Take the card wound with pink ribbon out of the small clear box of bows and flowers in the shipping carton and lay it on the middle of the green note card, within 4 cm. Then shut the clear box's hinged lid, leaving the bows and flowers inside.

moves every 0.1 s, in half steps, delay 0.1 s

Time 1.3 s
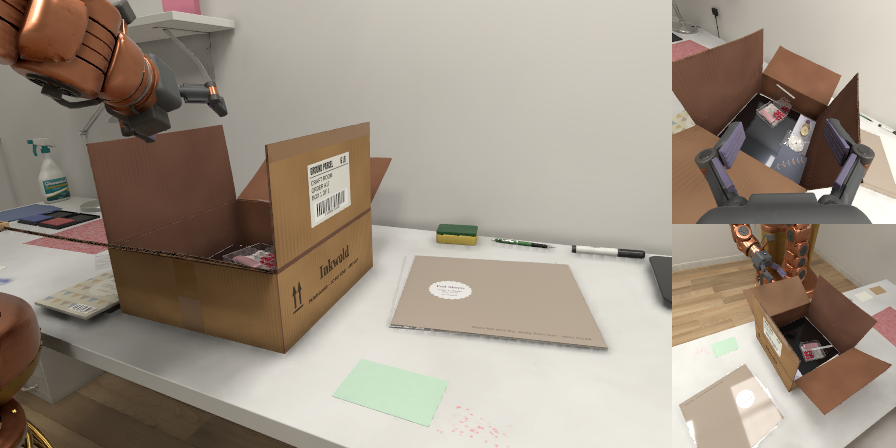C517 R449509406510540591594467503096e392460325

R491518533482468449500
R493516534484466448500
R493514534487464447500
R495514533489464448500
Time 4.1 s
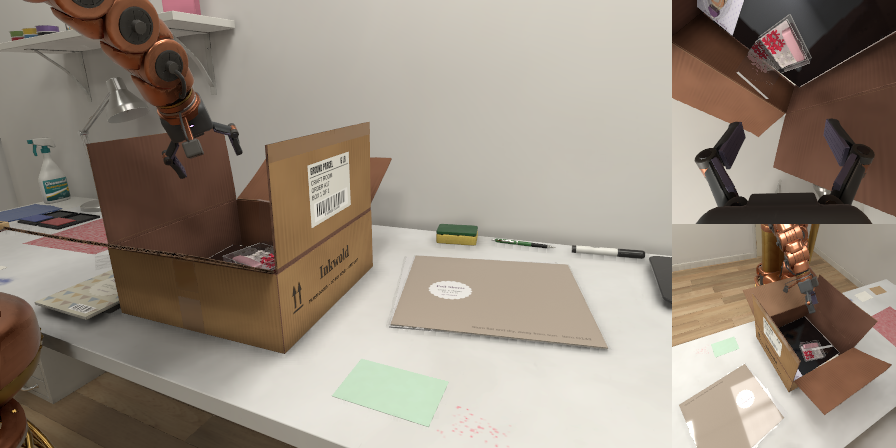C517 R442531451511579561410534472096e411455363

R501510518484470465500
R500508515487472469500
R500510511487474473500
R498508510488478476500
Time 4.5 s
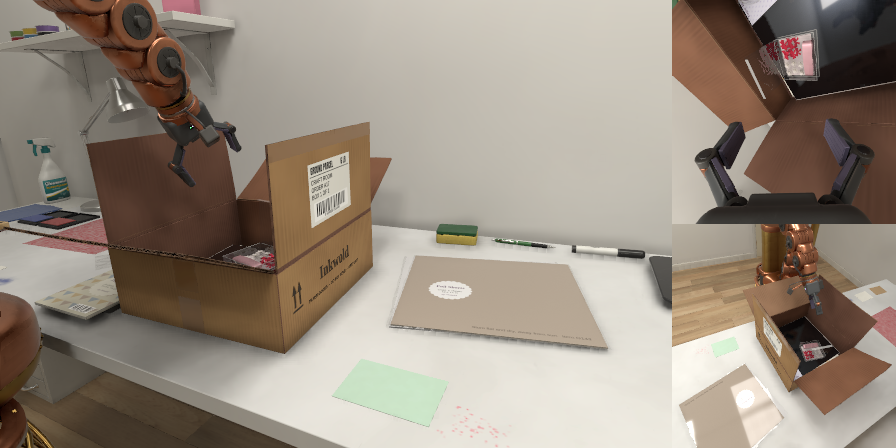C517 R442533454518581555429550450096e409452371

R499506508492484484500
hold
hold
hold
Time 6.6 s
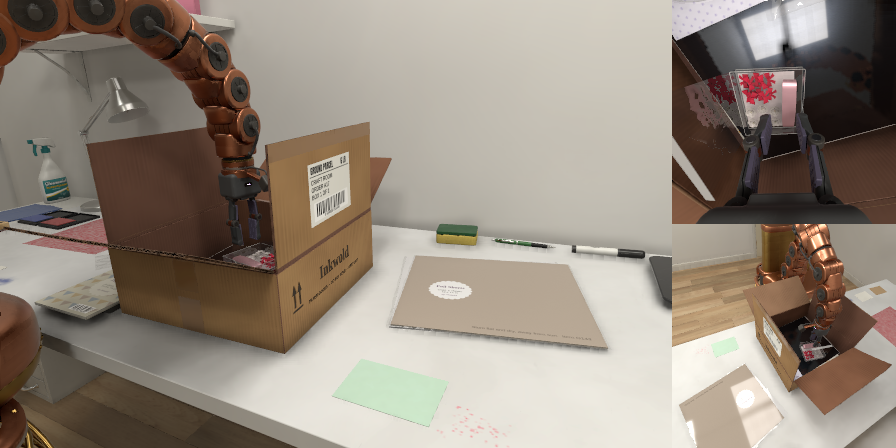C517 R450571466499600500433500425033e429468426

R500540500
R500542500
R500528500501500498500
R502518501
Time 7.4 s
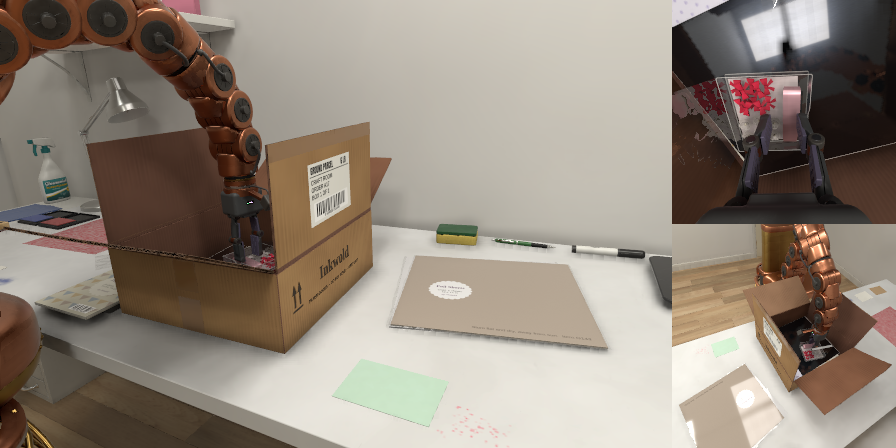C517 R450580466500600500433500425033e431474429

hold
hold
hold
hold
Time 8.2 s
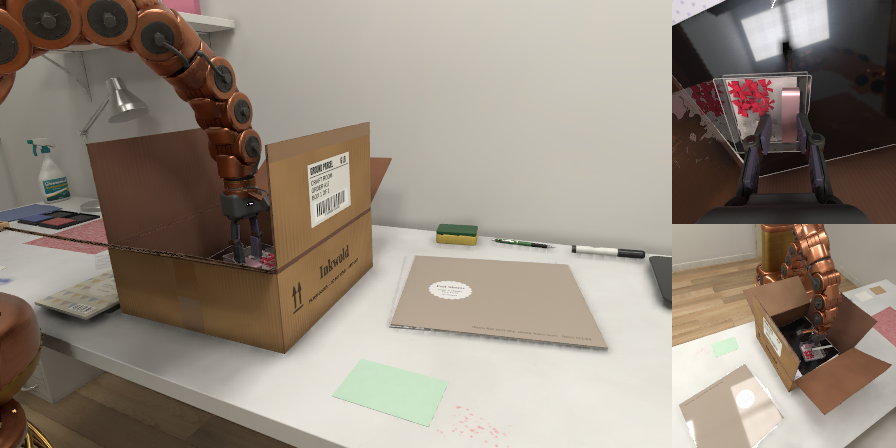C517 R450581466501600501433501425033e432474429

R495494496530500473500
R496494494530498473500
R496496494530500475500
R494498493529500477500
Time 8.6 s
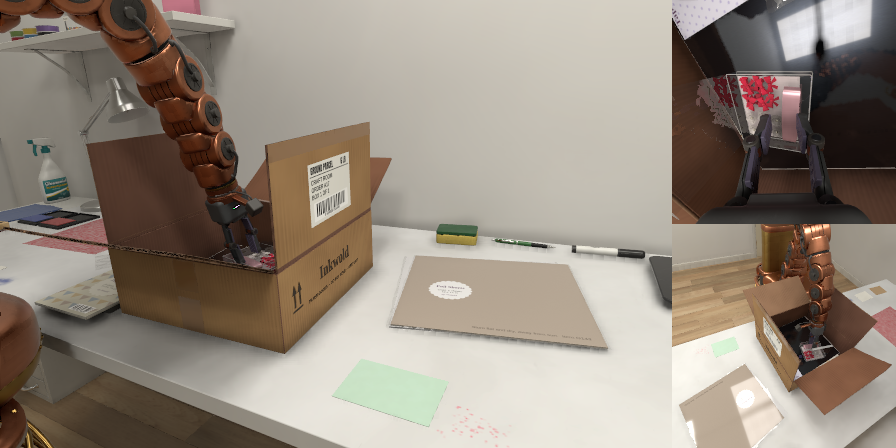C517 R449580465520596521437529428033e423468425

R494498493528500479500
R494500493528498479500e432516529
R497500492526500478500e436526530
R500500494518500483500
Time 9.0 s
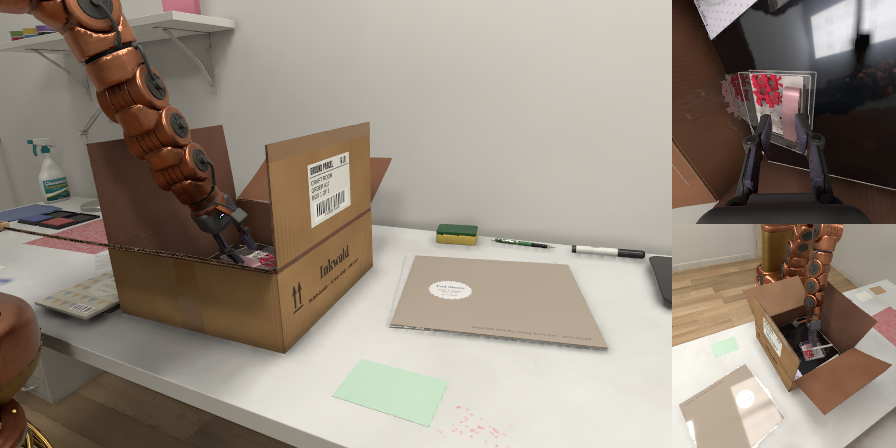C517 R448579464534586539443552436032e409468430

R503496497e493508501
R503496499500500500500e513492484
R502496501492500510500e529482477
R499498502482500518500
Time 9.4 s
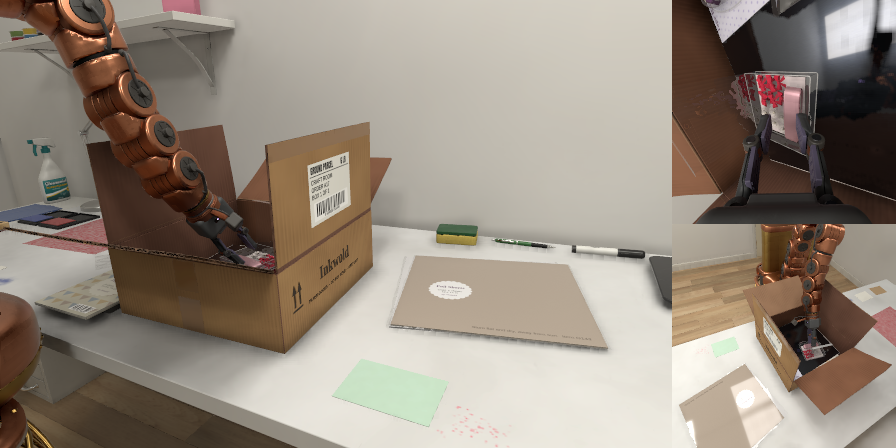C517 R448579463538582542445557438033e405470431

R501500498473500524500
R502500501470500527500
R502504501470500527500
R499506502468500526500
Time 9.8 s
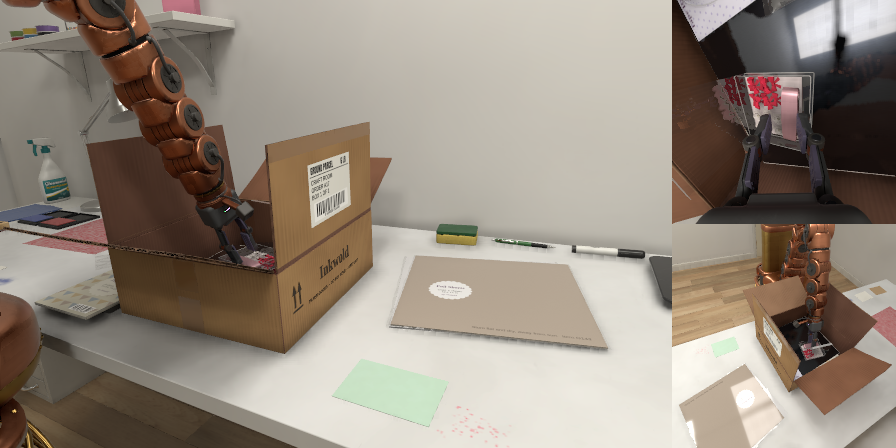C517 R448579464522594526437534430033e417466424

R501506503467500528500
R503508503467500528500
R501510503473500524500
R497512503481500514500
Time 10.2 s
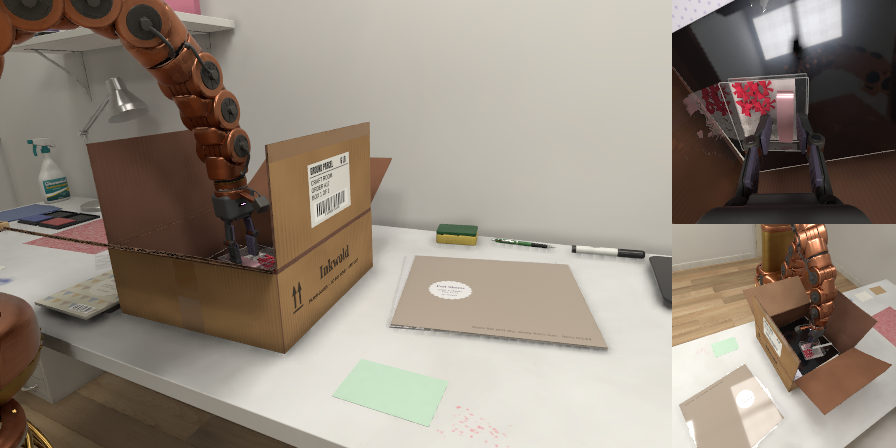C517 R449580463503600504434505425033e429470425

R494508504489500506500
R493504512
R491502511
hold
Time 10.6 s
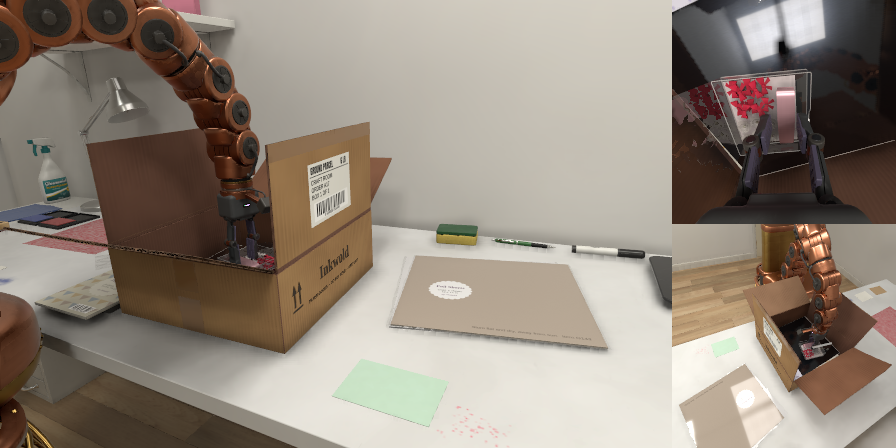C517 R448581465498600498434497425033e431474430

hold
R500500500
hold
hold
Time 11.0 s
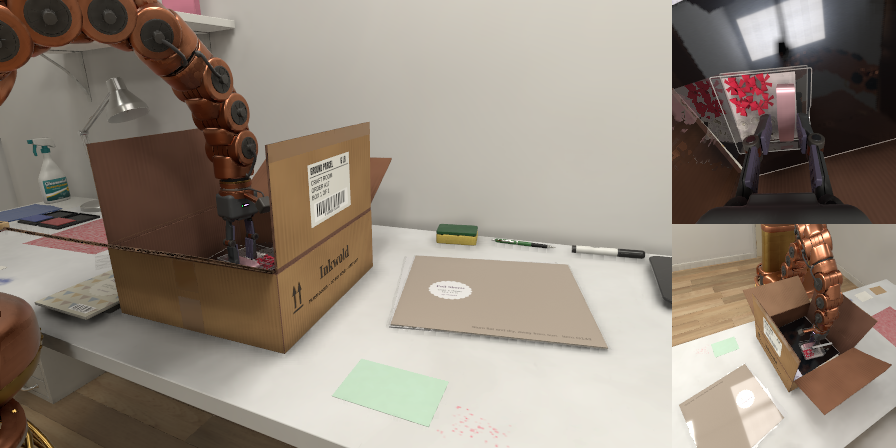C517 R447581465498600498434497425033e430474431

hold
R500504500
R500508500500500500483
hold
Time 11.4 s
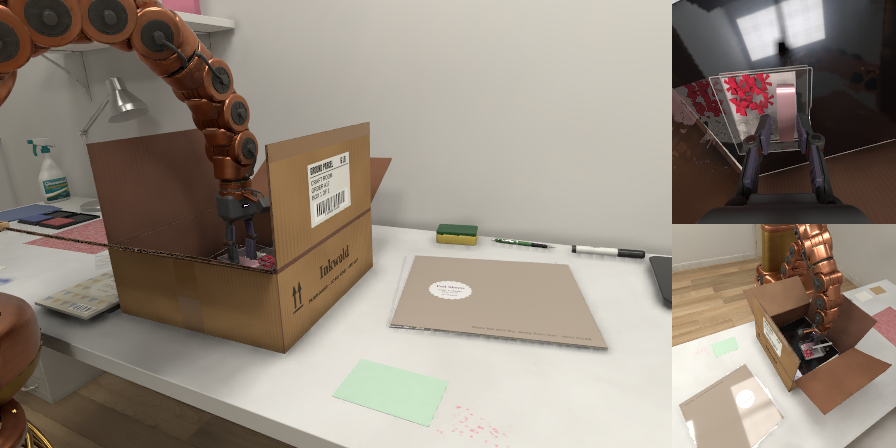C517 R447582465498600498434497425033e430474431

hold
R500500500
hold
hold
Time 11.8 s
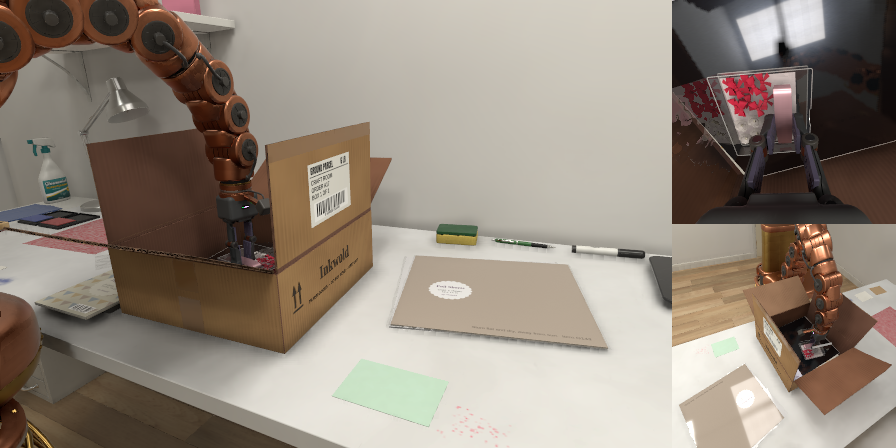C517 R447582465498600498434497425021e430474431

hold
hold
R500500500500500500496
R500492500
R500482500
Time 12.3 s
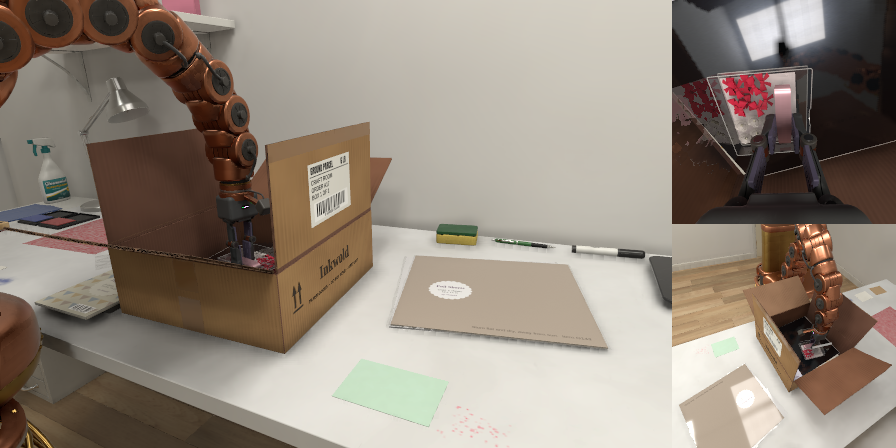C517 R447582465498600498434497425019e430474431

R500472500
R500464500
R500452500
R500444500
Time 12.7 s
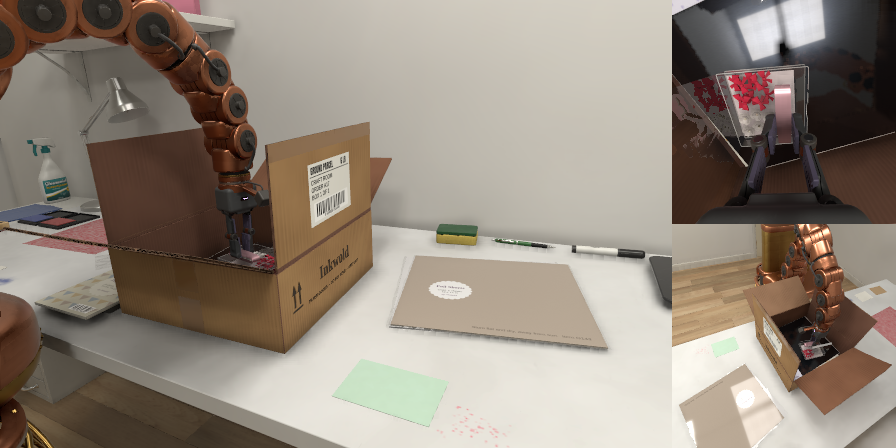C517 R447577465499600498434498425019e429471430

R500446500
R500456500
R501474503
hold
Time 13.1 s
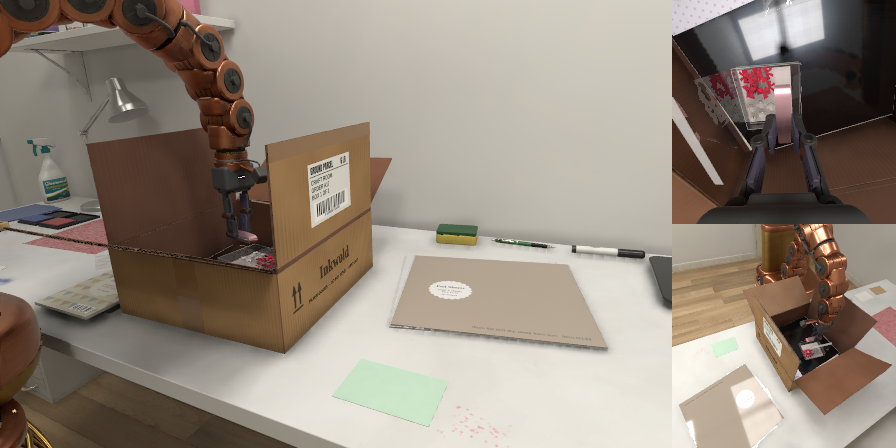C517 R447566465499600498434498425019e426464426

R500500500
hold
hold
R506466496507498492500
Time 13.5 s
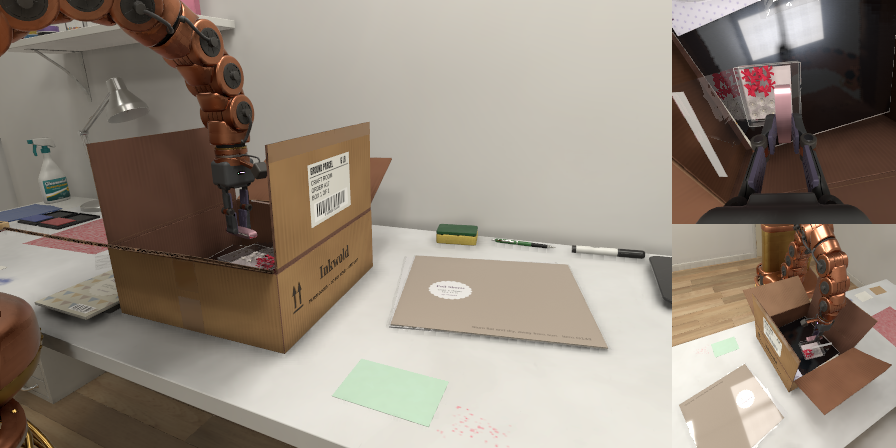C517 R447565465498600498434497425019e426464426

R510430491515498485500
R513402484521496476500
R516398481521496474500
R521394474523496470500
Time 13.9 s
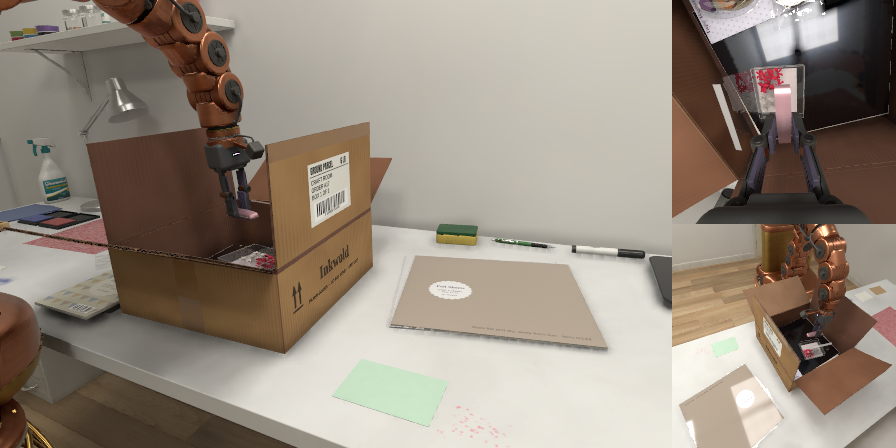C517 R449553464509599507435511424019e420455417

R527398472521498470500
R527406466519500469500
R531410465520502467500
R532416459518502466500
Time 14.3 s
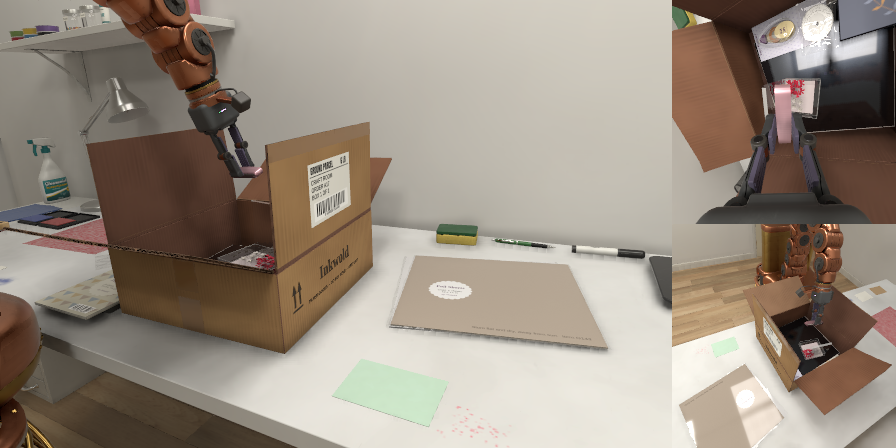C517 R454531458531592523442537427019e407442400

R533416457518500466500
R537416452516502466500
R540422445514504465500
R550430436511504468500
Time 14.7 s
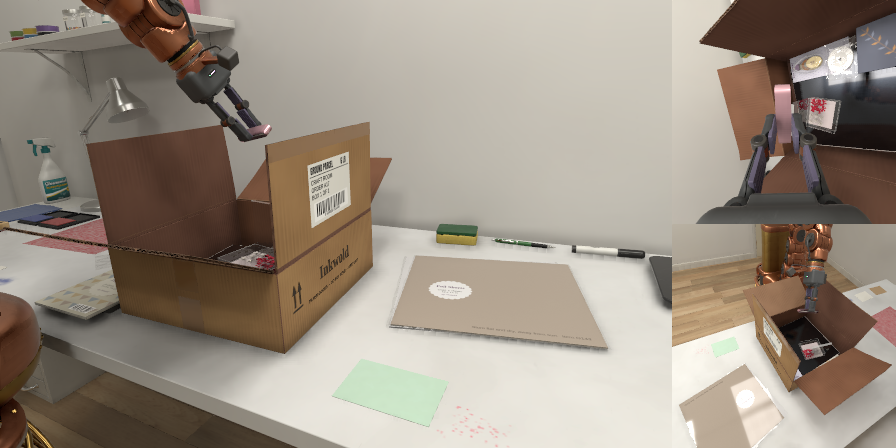C517 R461513449553578533453559434019e393436387

R555442423504506474500
R561464415495508481500
R562480411491508485500
R566492408487510490500
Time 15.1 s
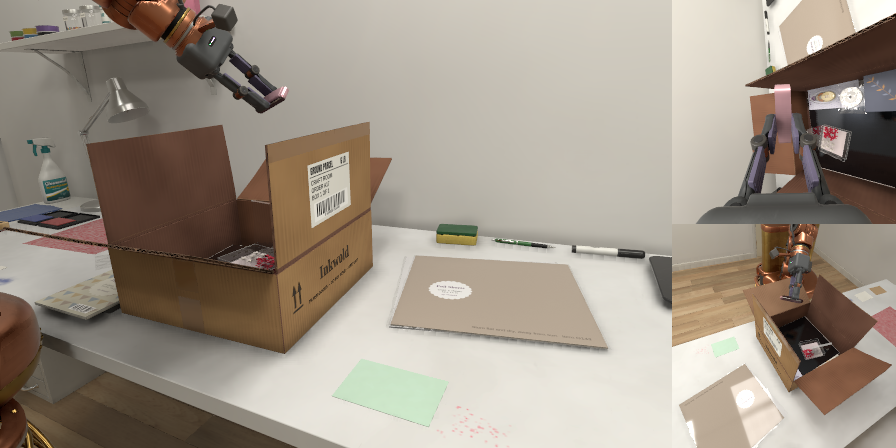C517 R472501433568565533463569438019e387435378

R565496405484512491500
R564500407481512492500
R566502408481512492500
R566508408482512497500
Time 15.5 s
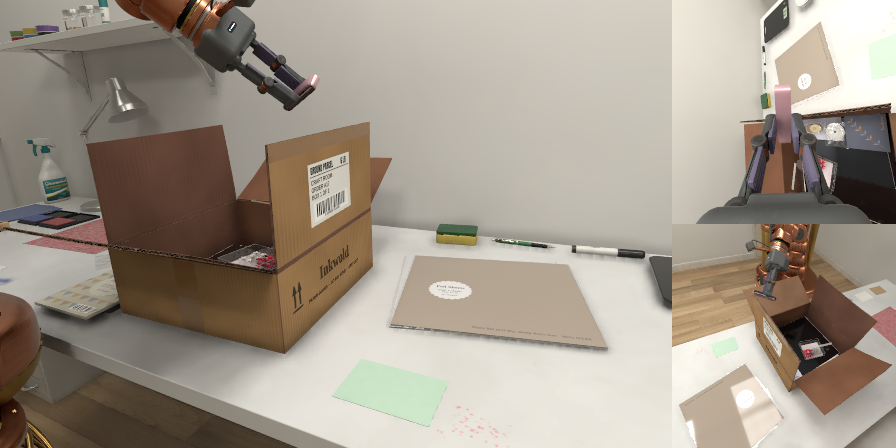C517 R486500414574564522463565434019e392436372

R563516409483510500500
R557536413484510507500
R551558422485508515500e567524480
R546576435488506525500
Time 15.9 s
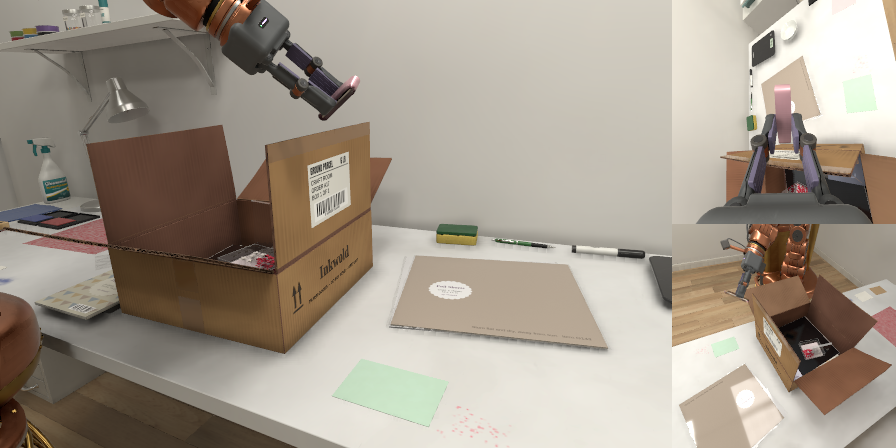C517 R499504395574567510458557429019e402439366

R537590446490504530500
R532598453491504533500
R526602457492504536500
R525604460491504537500
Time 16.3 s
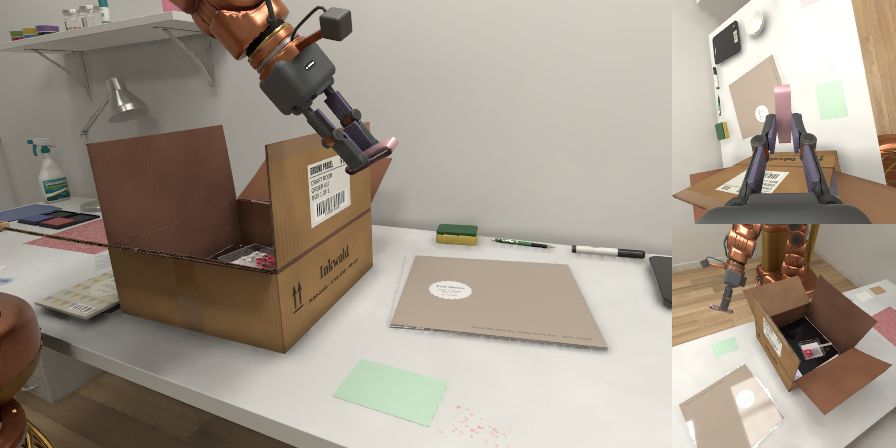C517 R508521382559581504447542427019e419448359

R523606464491504537500
R520608467492504536500
R518608473493502534500
R511606483495500533500
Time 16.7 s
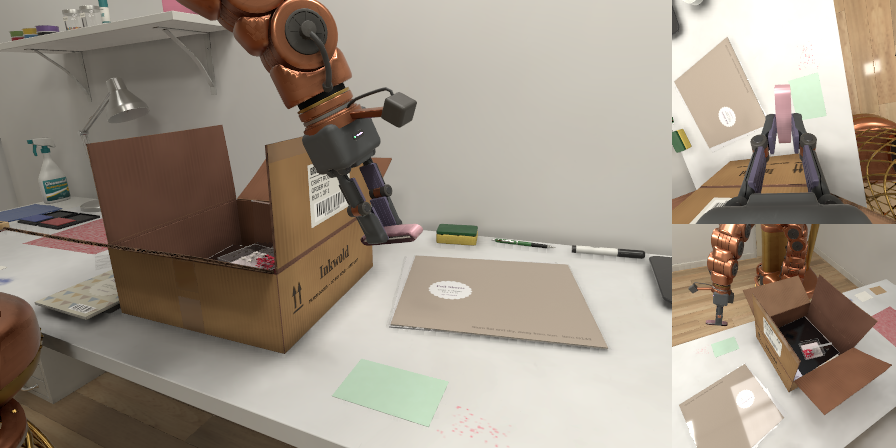C517 R513543373535594500436524427019e437461359

R506606491496500531500
R502598496495500528500
R500592500496500524500
R498584504497500523500
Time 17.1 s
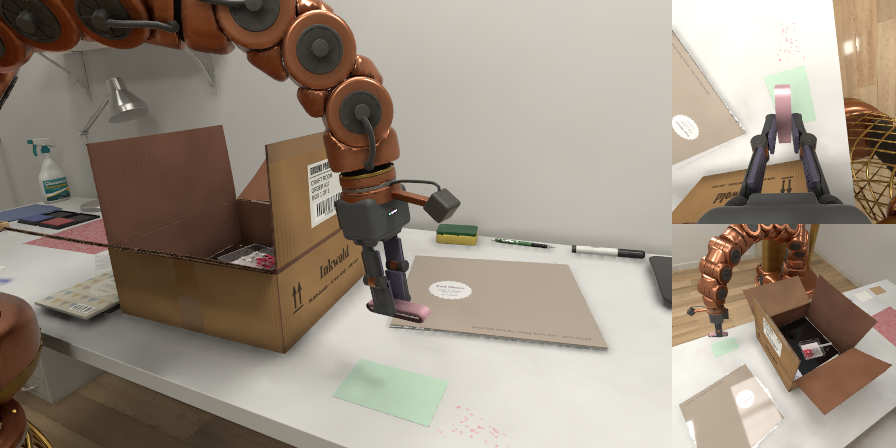C517 R515565370514599498433508426019e452477368

R498576504498500521500
R498558506500500515500
R498530506
R498508504499500502500
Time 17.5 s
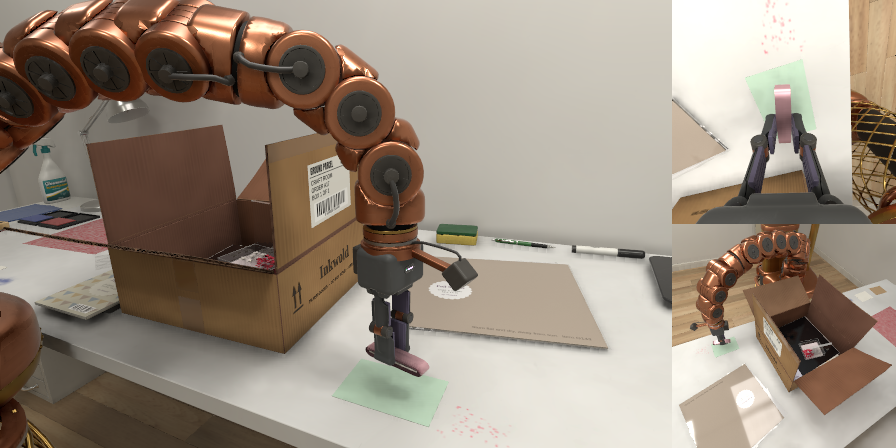C517 R515580370499600498432498427019e463490376

hold
hold
R497516503
R494530504
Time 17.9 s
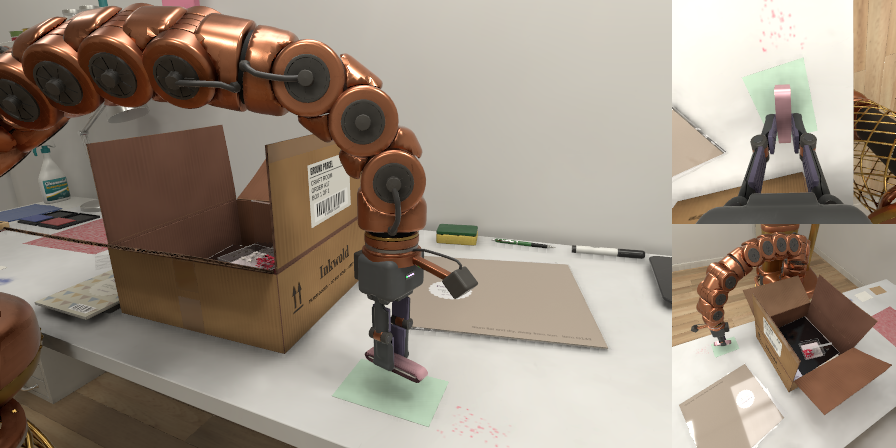C517 R514581370498600498432497427019e463491377

R493532501
R493524501
R494520500
R496516500500500500519
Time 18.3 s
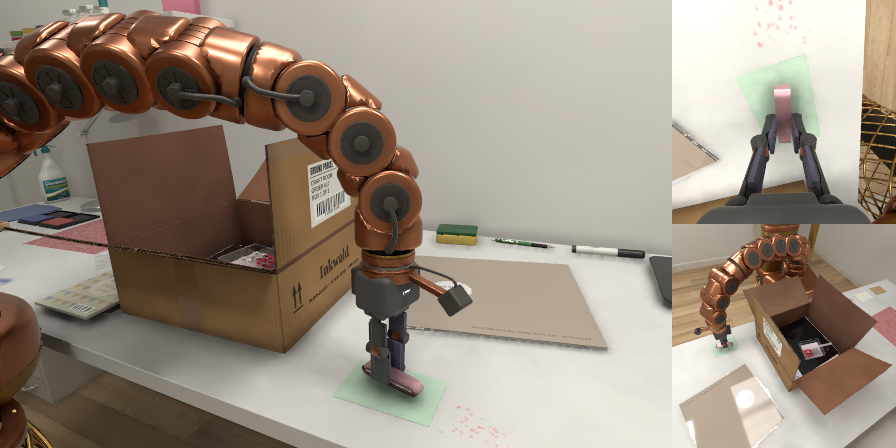C517 R513587371498600498432497427019e463494376

R498510499
hold
hold
hold
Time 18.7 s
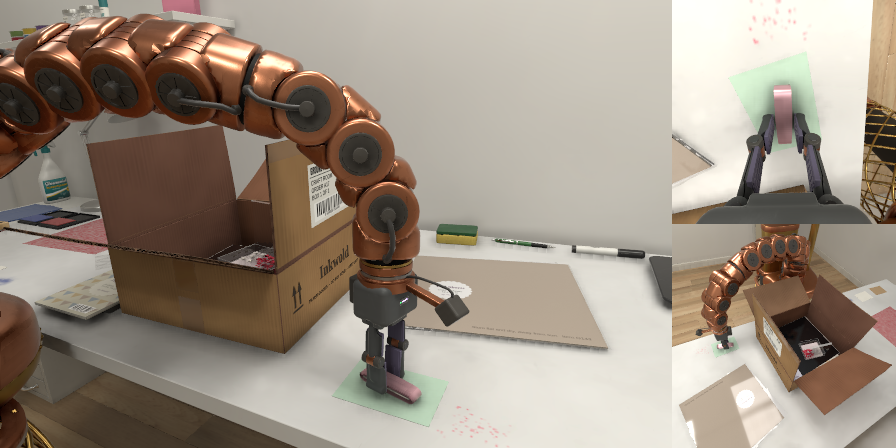C517 R513589371498600498432497427030e463495376

hold
hold
hold
R500464500500500496500
R500428500499500491500
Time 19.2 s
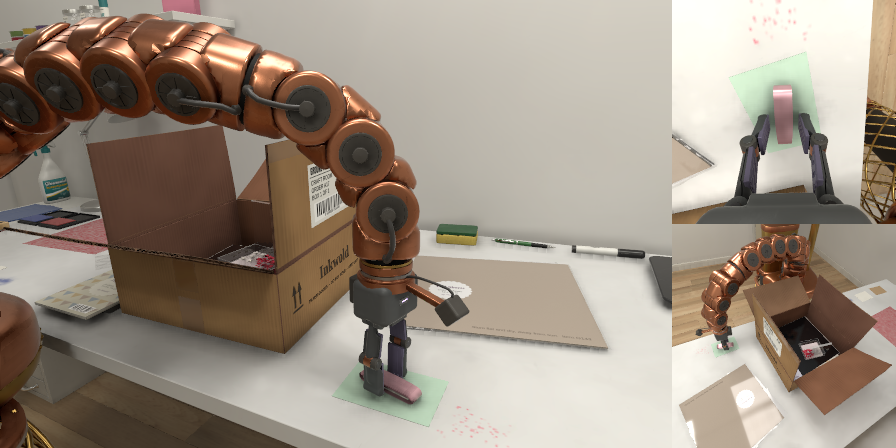C517 R513589371498600498432497427038e463495376

R501404503501500487500
R501400503500500485500
R501396503500500478500
R498402504501500477500
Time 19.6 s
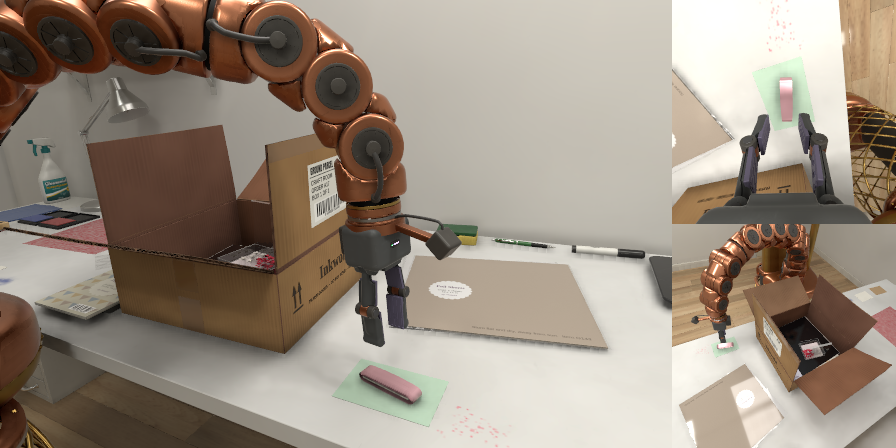C517 R513569371509600497432504427038e456481371

R497402507502500473500
R496396516504500469500
R490388524505498465500
R488390534506498464500e416436472
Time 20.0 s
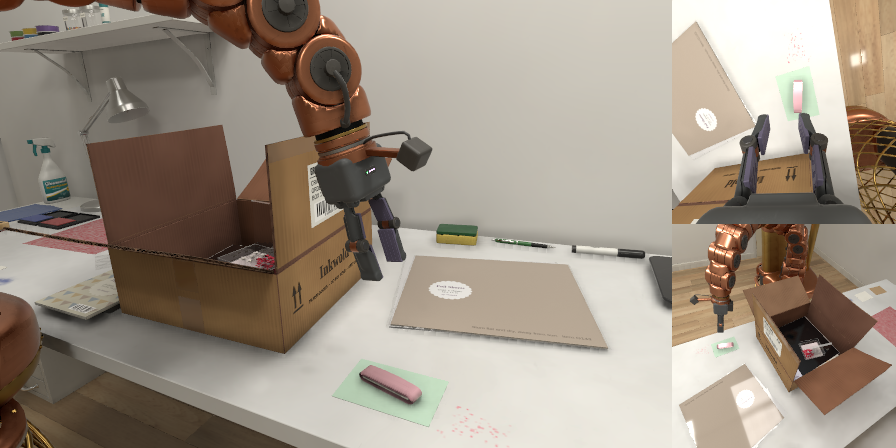C517 R512548374530595497435519427038e442465363

R483394541506498464476e421444483
R483396547508498464500e421444494
R481396551510496465500e420442506
R481400553510496465500e422446516
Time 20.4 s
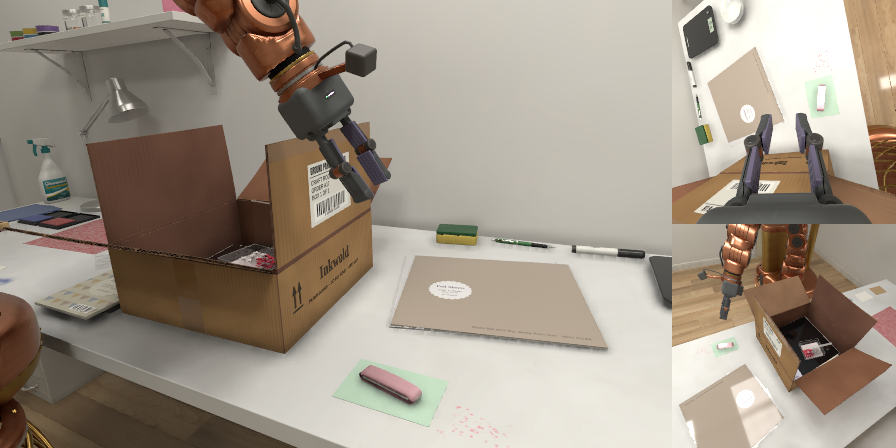C517 R509526383555584501444538427027e425452360

R477404557512496466500
R473410567513496469500
R468426578514494477500
R464446589517492485500
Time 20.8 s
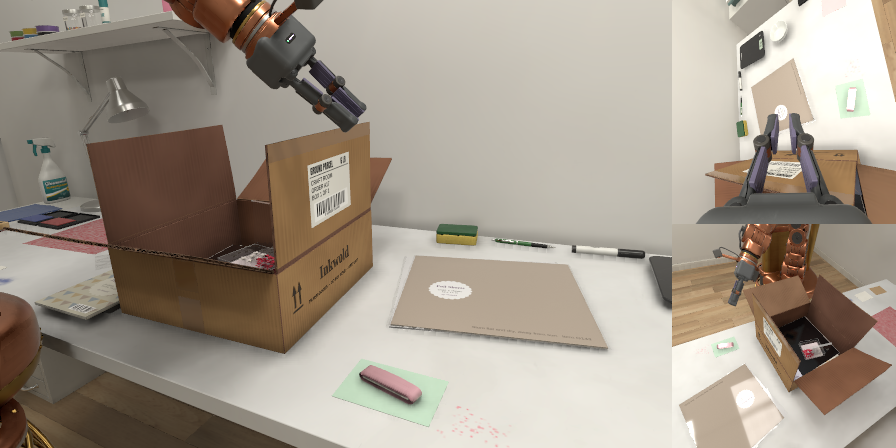C517 R504506396573568507456555429014e409441367

R459468600517490494500
R454484607517490500500
R454492607518490503500
R456498607519488506500
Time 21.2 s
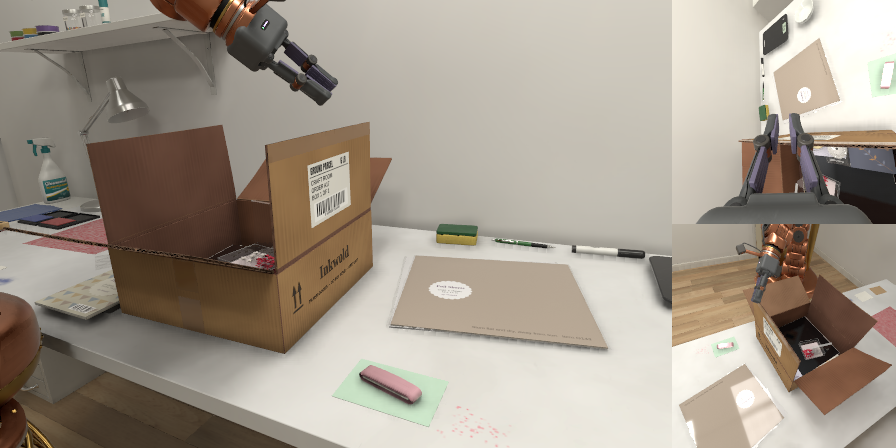C517 R495500417575564519462564433014e400436376

R456500607519488508500
R455502609517488507500
R454508609517488507500
R455518605516488509500
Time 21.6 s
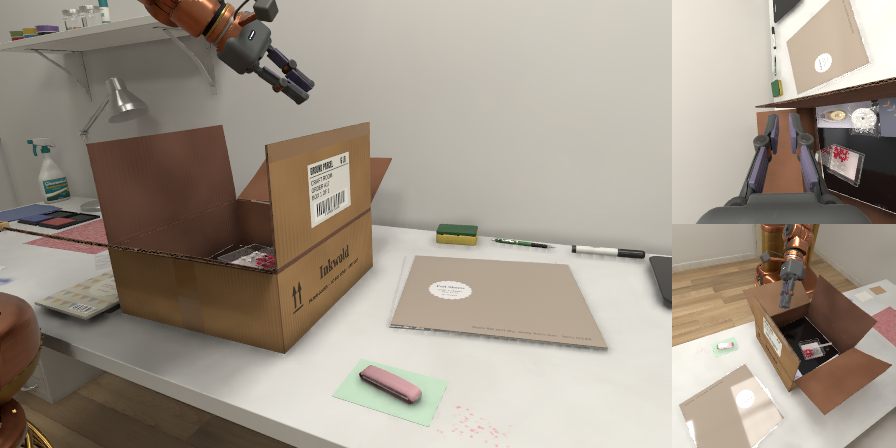C517 R485500439570564532464570438014e398436383

R457534599515488511500
R460554592514490512500
R464570583513490512500
R468584573510490513500
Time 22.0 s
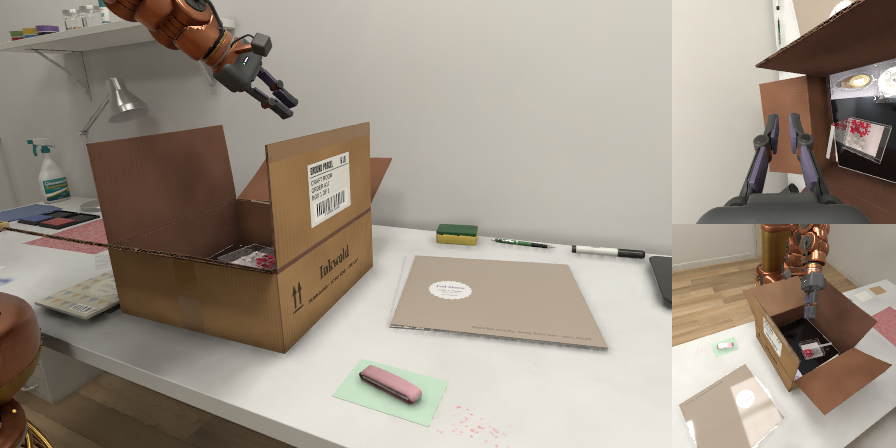C517 R477509459563565543463573443014e399438394

R470594563507492514500
R471596560507492514500
R472594558507492514500
R475594557507492516500
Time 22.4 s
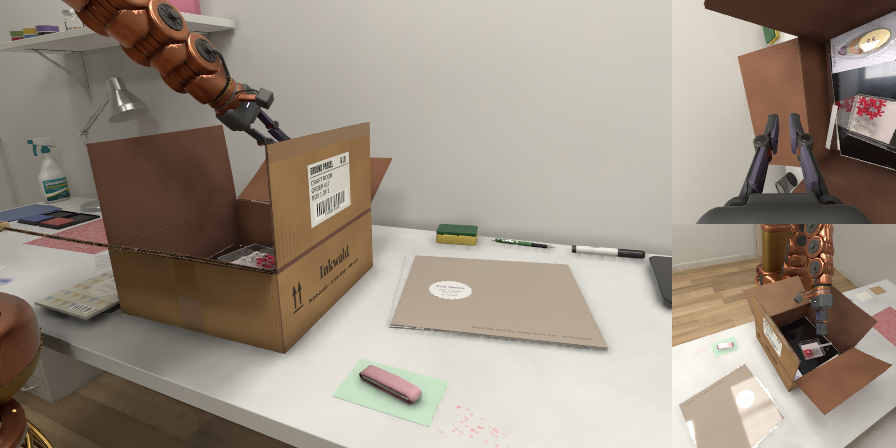C517 R471528473554568549460573445014e403445408

R476584553507492514500
R479568541506494511500
R485550526503496508500
R493524512
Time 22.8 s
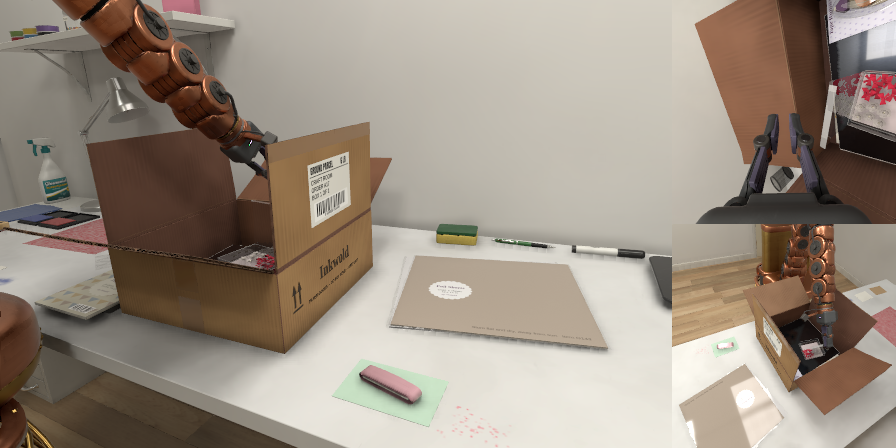C517 R466544483546570554456571445014e409454419

hold
hold
hold
R500522500499500502500
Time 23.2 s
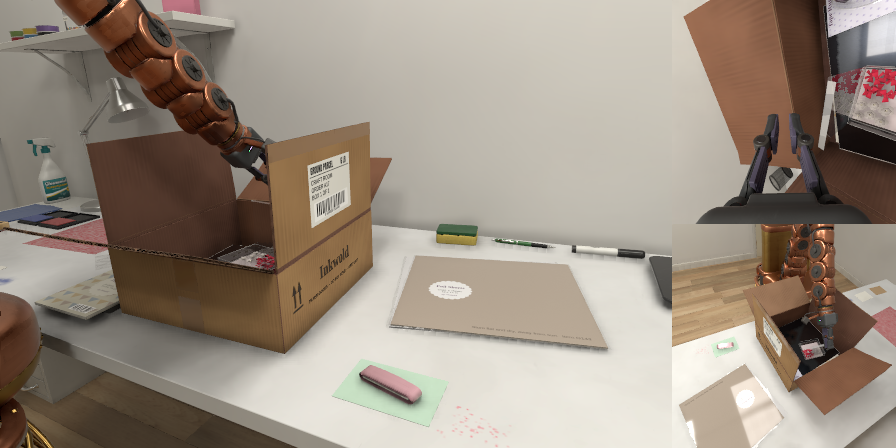C517 R466545483545570555455571445014e410455420

R500546500497500503500
R496556494496500505500
R488550487496500505500
R476530473494500504500
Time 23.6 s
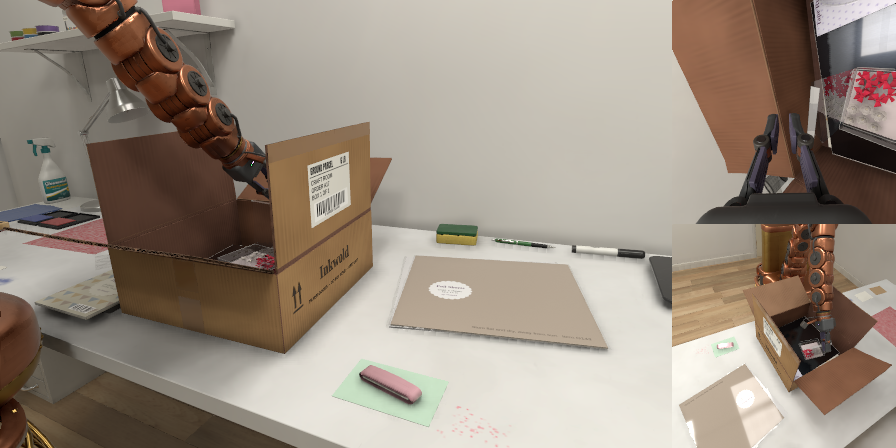C517 R465554483543573553454569444014e412459424

R466514460491498507500
R462514454490498509500
R464516455490500509500
R464524457491500507500
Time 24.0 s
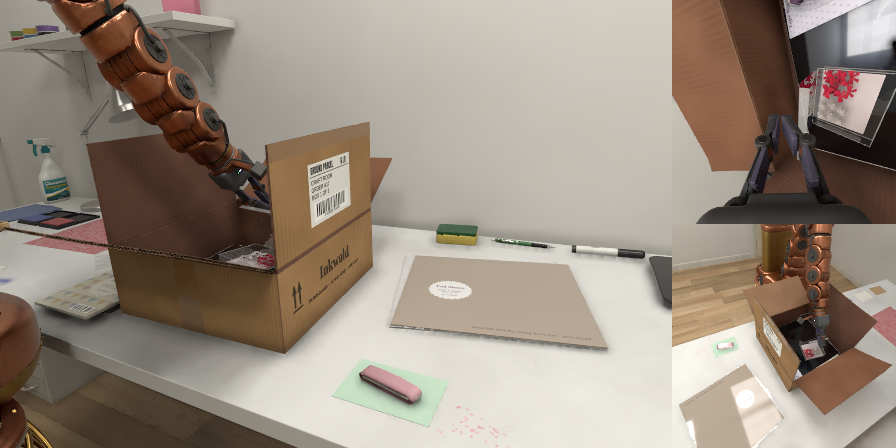C517 R458557474540578549451563440012e410458420

R465528460491500507500
R469534464490500509500
R475540470490500509500
R480546475491500507500
